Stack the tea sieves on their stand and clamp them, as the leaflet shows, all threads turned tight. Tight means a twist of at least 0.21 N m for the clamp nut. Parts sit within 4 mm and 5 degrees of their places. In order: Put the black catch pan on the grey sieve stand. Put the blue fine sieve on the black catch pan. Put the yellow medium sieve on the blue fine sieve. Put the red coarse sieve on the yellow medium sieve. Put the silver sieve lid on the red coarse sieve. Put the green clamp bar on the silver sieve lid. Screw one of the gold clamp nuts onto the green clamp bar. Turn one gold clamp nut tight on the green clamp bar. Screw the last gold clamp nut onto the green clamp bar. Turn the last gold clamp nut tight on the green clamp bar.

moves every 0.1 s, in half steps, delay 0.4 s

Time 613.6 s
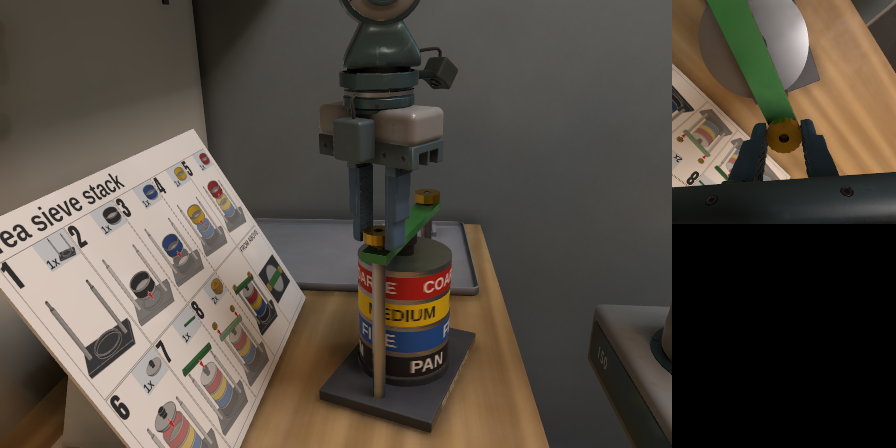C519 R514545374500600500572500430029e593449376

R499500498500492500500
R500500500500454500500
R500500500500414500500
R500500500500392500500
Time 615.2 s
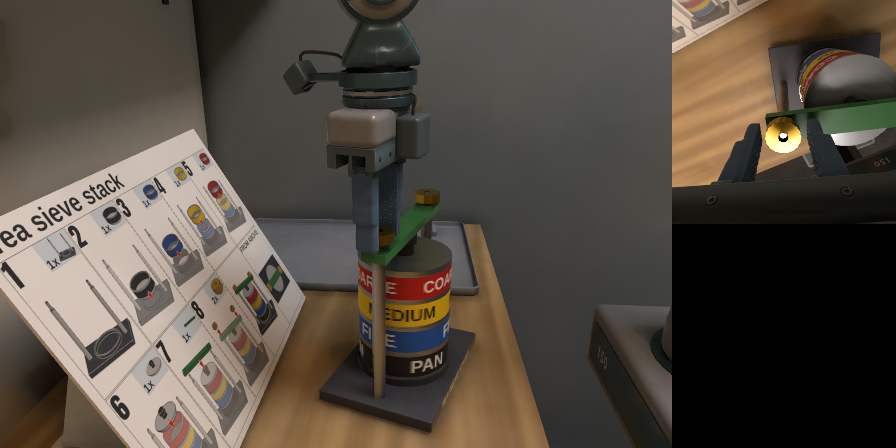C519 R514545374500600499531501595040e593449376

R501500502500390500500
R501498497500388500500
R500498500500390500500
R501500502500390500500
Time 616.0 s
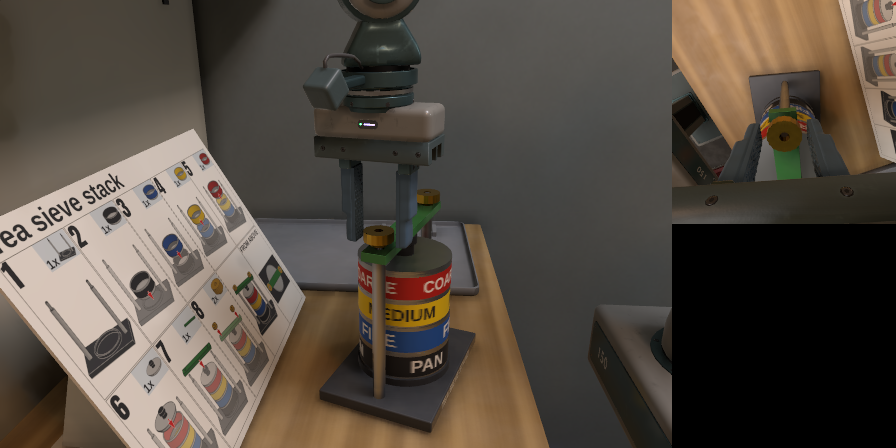C519 R514545374501600500404501528040e593449378

R500500500500390500500
R501498502501390502500
R500498500501396502500
R500500500500432500500
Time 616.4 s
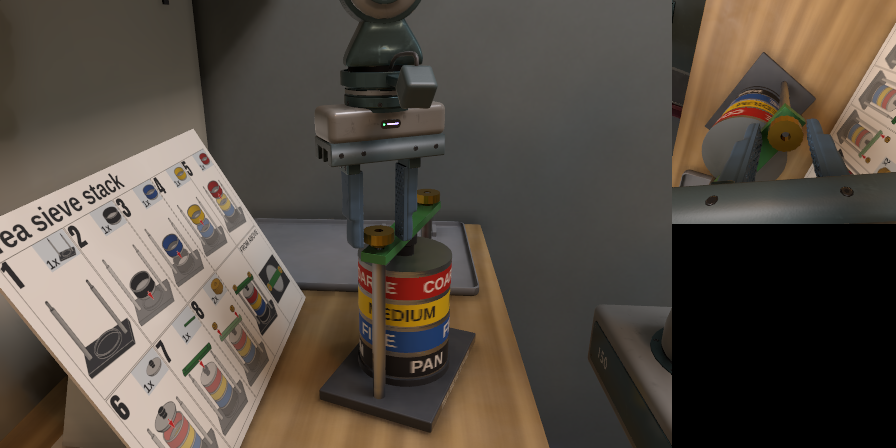C519 R514545374500600500414500450040e593449378

hold
hold
R500500500498500501460
hold
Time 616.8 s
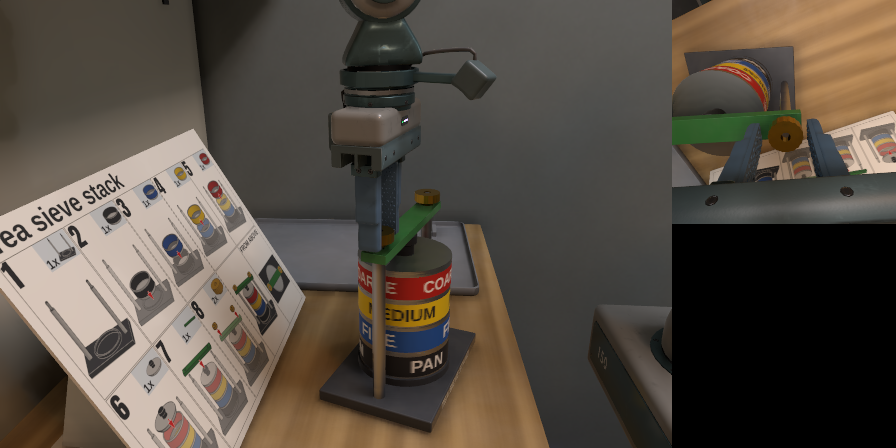C519 R514545374500600500472500404040e593449378

hold
hold
R501500502500508500500
R501500502500546500500
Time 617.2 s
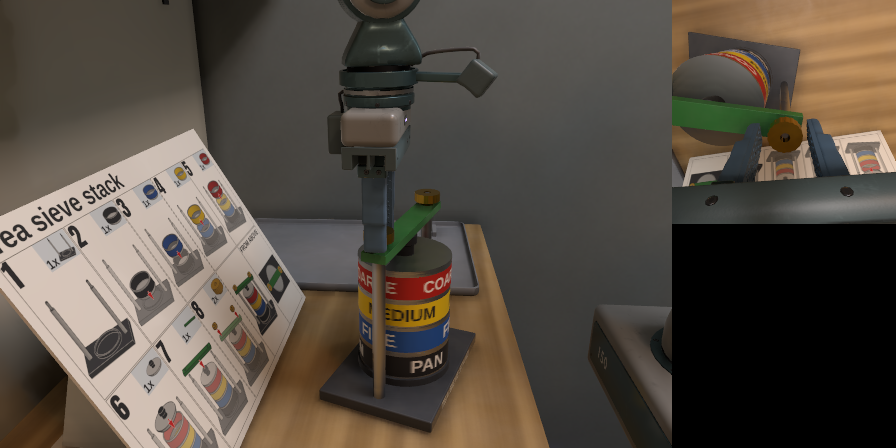C519 R514545374500600500477500403029e593449378

R501500502500586500500
R501500502502606499500
R501500502501610497500
R501500502499612498500
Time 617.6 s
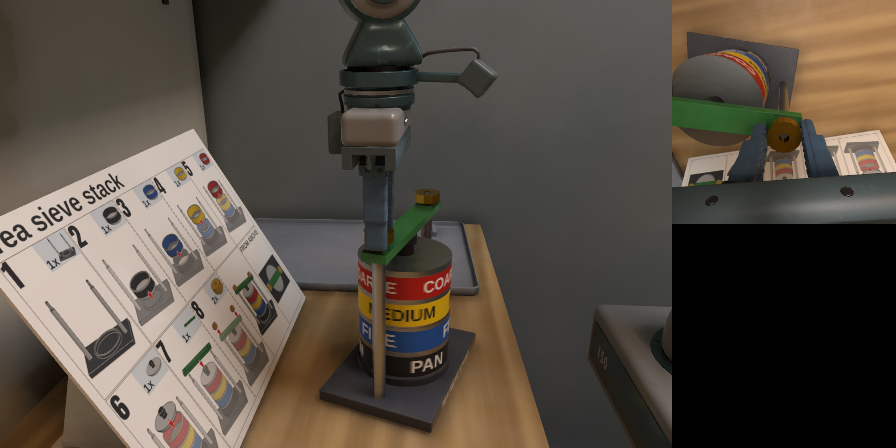C519 R514545374500600500471500404029e593449378

R501500502500612500500
R501500502502612499500
R501500502501610497500
R501500502499610498500
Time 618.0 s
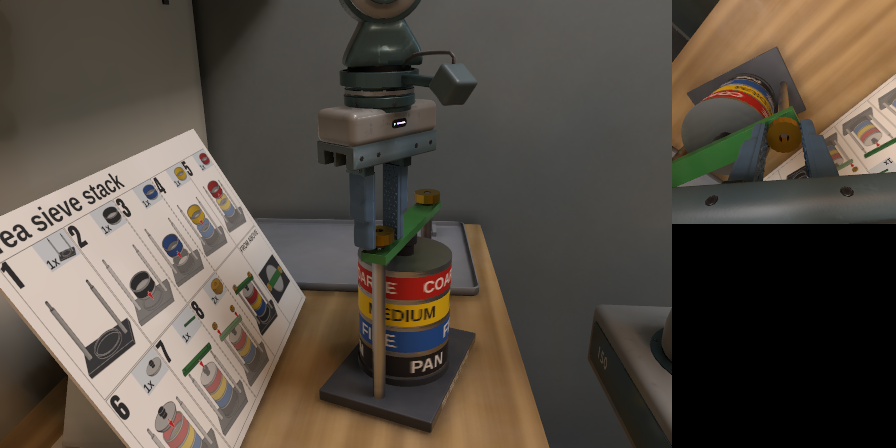C519 R514545374500600500414500449029e593449377

R501500502499612498500
R502500503499612498500
R502500503501612497500
R502500503501610497500
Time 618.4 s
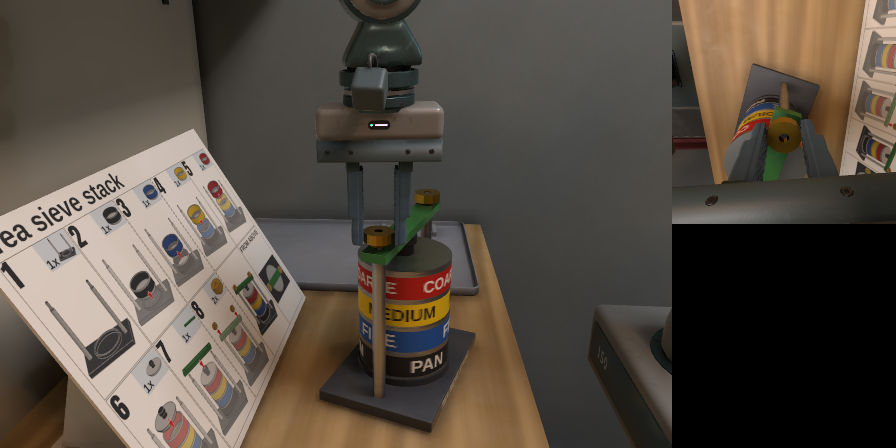C519 R514545374500600500404500526029e593449377

R503500501499610498500
R503500501499612498500
R503500501499612498500
R503500501499610498500
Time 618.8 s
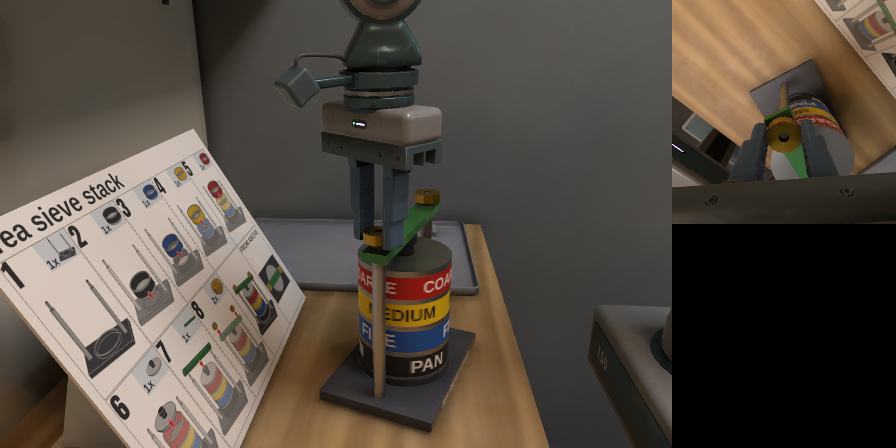C519 R514545374500600500452500588029e593449377

R503500501499610498500
R503500501499612498500
R503500501499612498500
R503500501500612500500
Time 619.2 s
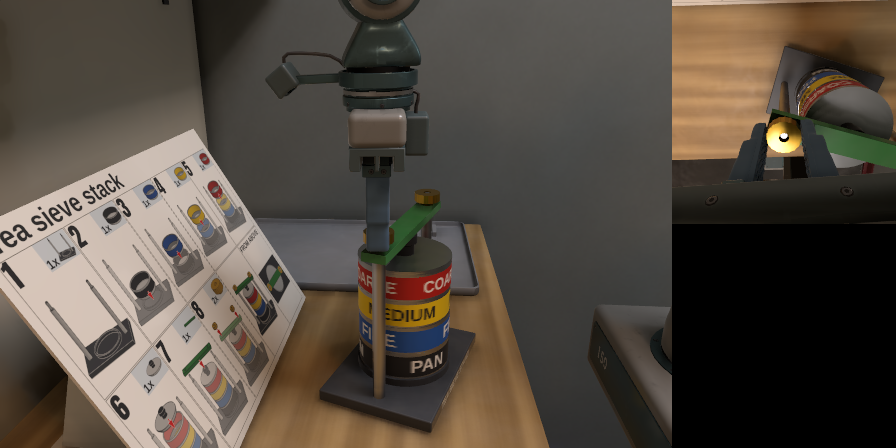C519 R514545374500600500529500596029e593449376

R503500501500610500500
R503500501499610498500
R503500501499612498500
R501500502500612500500
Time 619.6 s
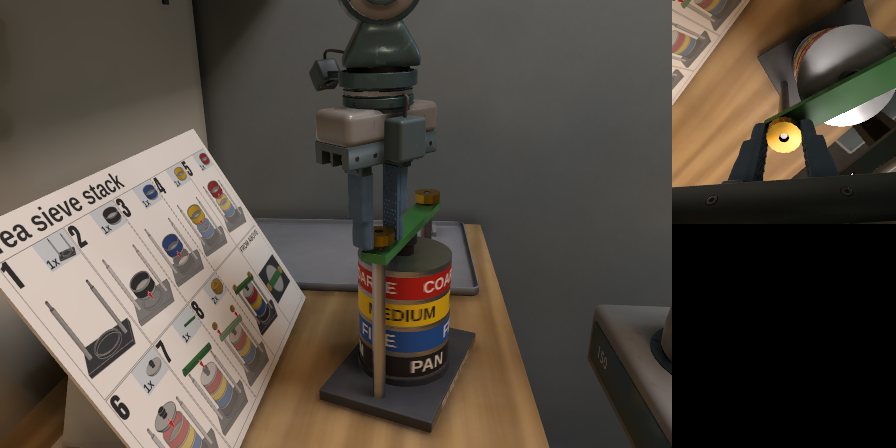C519 R514545374500600500589500546029e593449376

R501500502502604499500
R500500500499566498500
hold
R500500500500504500500
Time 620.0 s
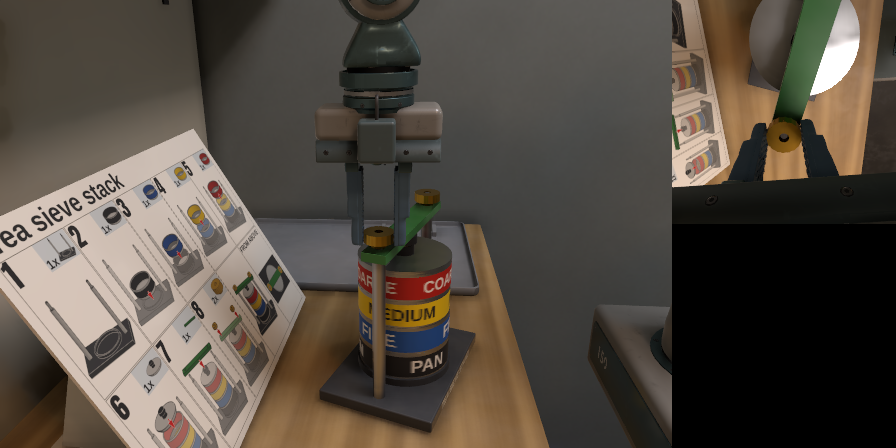C519 R514545374500600500595500468029e593449376

hold
hold
R500500500500500500511
hold
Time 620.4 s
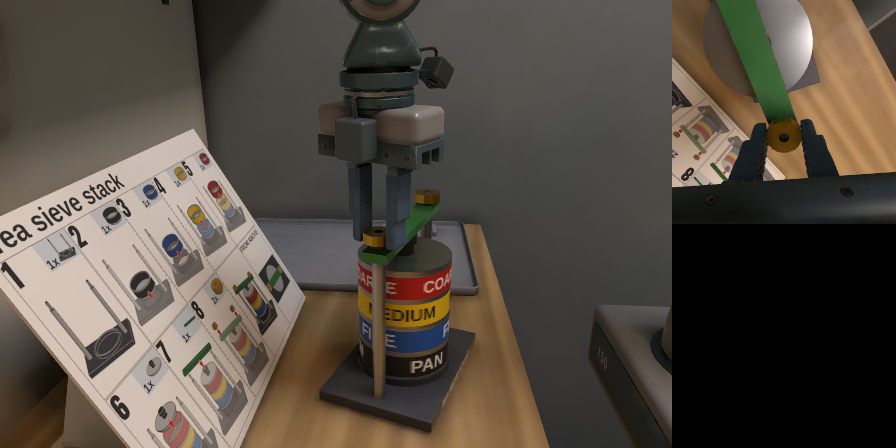C519 R514545374500600500575500434029e593449376

hold
hold
R500500500500492500500
R500500500500456500500
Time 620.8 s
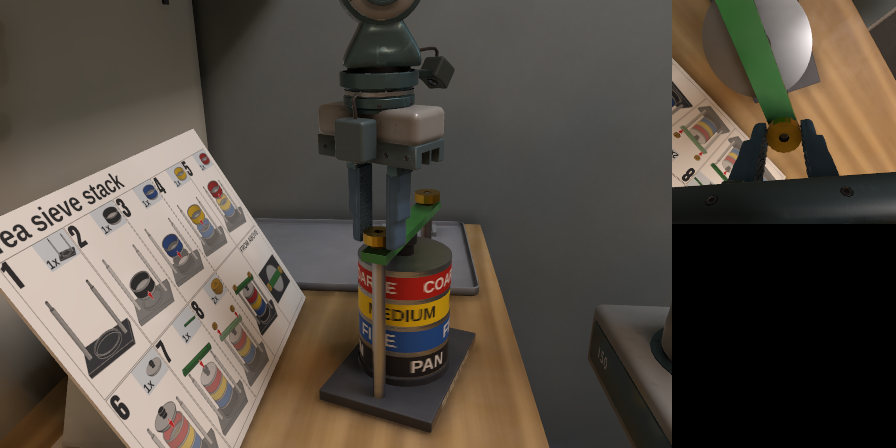C519 R514545374500600500575500434041e593449376

R500500500500418500500
R501500502500396500500
R501500502500392500500
R500500500500392500500
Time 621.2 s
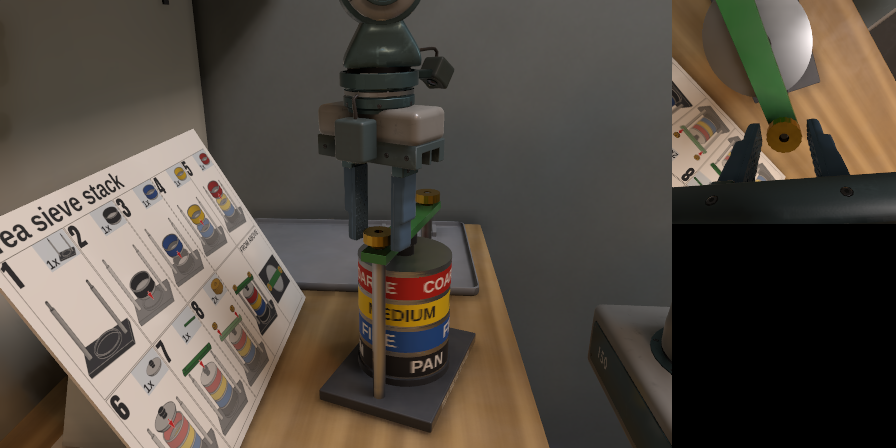C519 R514545374500600500578500438040e593449376

R500500500500392500500
R500500500500392500500
R500500500500392500500
R500498500500392500500
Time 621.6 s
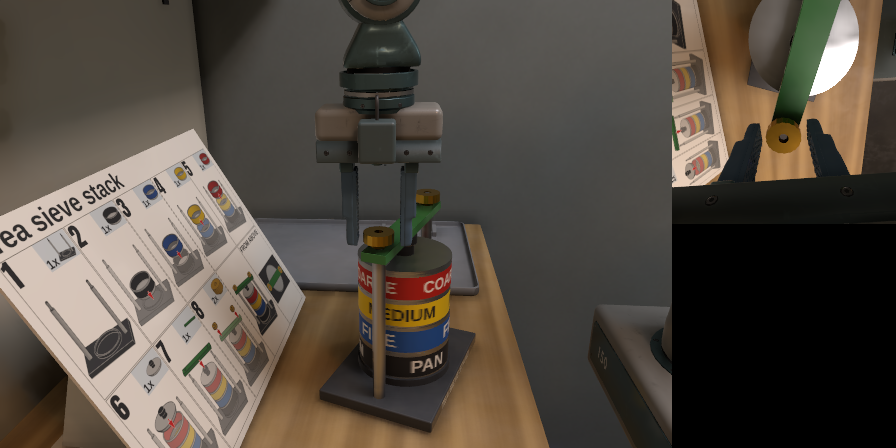C519 R514545375500600500600500507040e593449376

R500498500498392501500
R500500500498392501500e502500508
R500500500501392502500
R501500502501392502500
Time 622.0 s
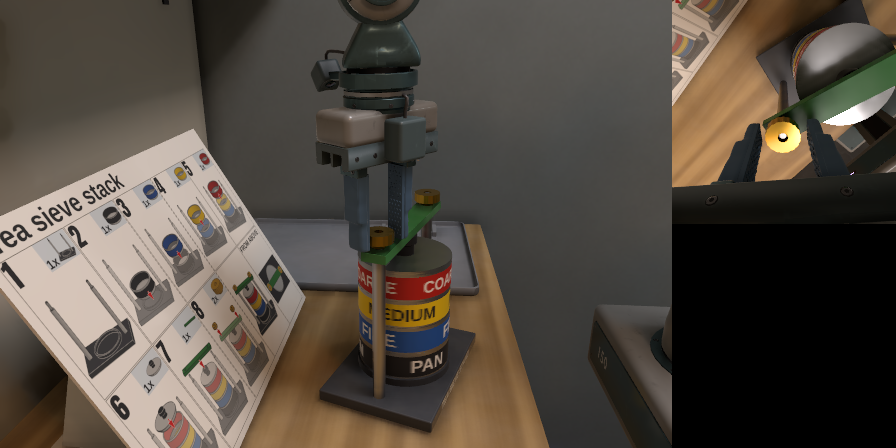C519 R514545374500600500566500576040e593449376

R502500499500392500500
R500500500500392500500
R498500501500392500500
R500500500500392500500
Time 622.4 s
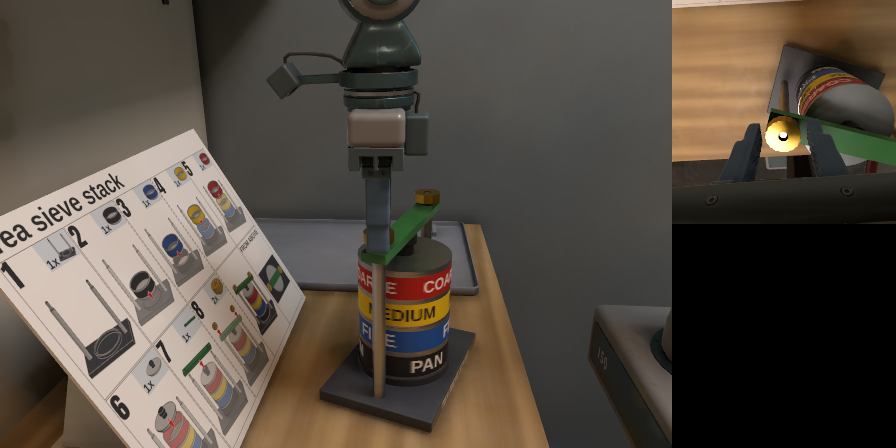C519 R514545375500600500493500600040e593449377

R500500500500392500500
R500498500501392502500
R500498500499392503500
R502500499500392500500
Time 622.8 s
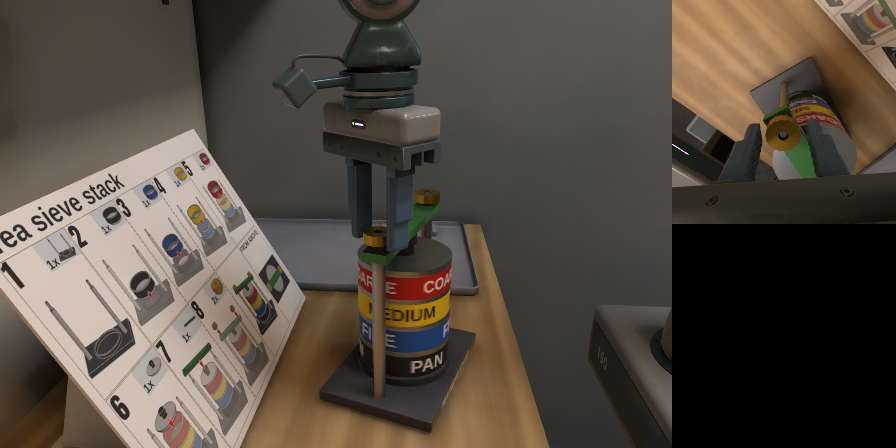C519 R514545374500600500424500566040e593449377

R500500500500392500500
R500500500500392500500
R501498502500400500500
R500500500500436500500
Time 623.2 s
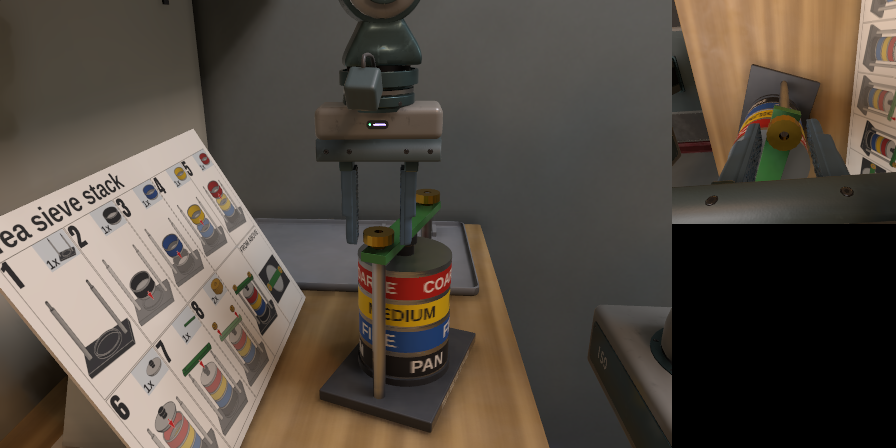C519 R514545374500600500400500493040e593449377

R500500500498474501500
R500500500
R500500500500500500460
hold
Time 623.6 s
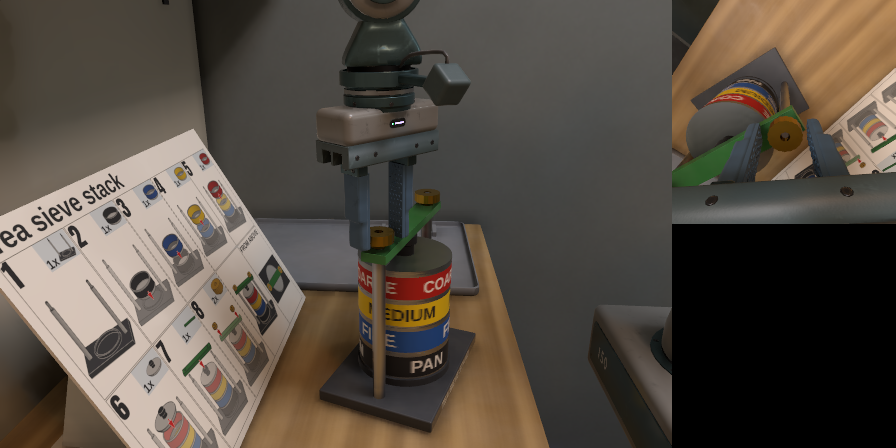C519 R514545374501600500430500428040e593449378

R500500500
hold
R501500502500508500500
R501500502500544500500
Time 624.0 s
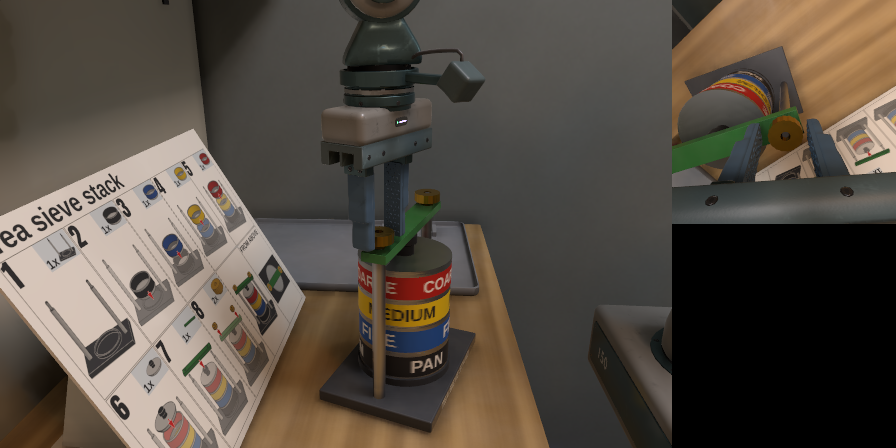C519 R514545374500600500434500425029e593449378

R501500502500584500500
R501500502502604499500
R501500502502608499500
R501500502500608500500
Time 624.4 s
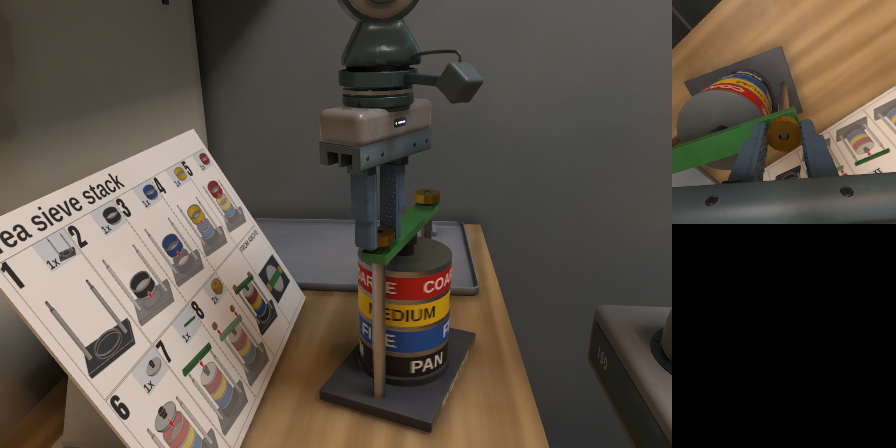C519 R514545374500600499430500428029e593449378

R501500502499608498500
R501500502499608498500
R501500502499610498500
R501500502501610497500
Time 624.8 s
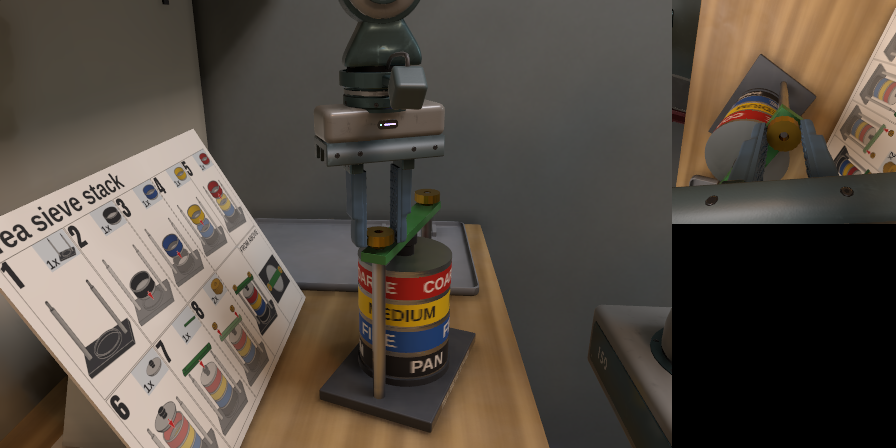C519 R514545374500600500400500494029e593449377

R501500502501608497500
R501500502499608498500
R501500502499608498500
R501500502499608498500
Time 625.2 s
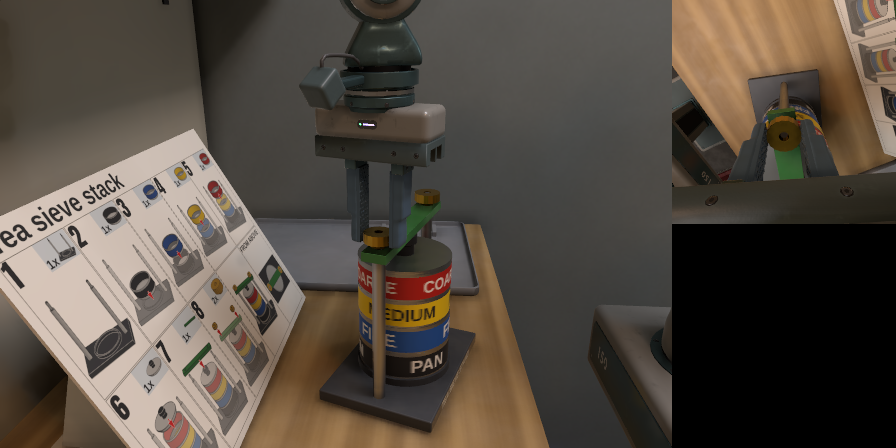C519 R514545374499600500425500567029e593449377

R501500502499608498500
R501500502500608500500
R501500502500608500500
R501500502499608498500
